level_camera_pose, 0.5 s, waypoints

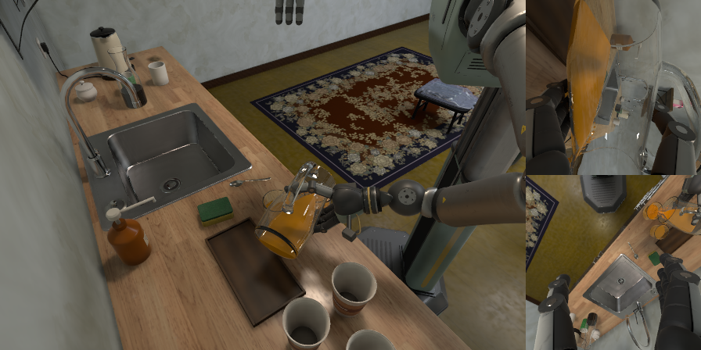R 66 221 816, 0 100 0, -24 0 -97, 126, tips 0 -75 145, 23 74 147, 0 74 147, -23 74 147. L 60 562 479, -93 30 20, -30 -95 3, 102, tips 0 58 146, 23 -64 147, 0 -61 146, -23 -58 147. Camera 716, -3 69 72, 100 5 0
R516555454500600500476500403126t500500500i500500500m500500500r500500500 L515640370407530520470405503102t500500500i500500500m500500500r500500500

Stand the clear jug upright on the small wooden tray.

R517555454500600500476500403126 L515641369410536526460409487087t500466498i500521502m500523501r500522501
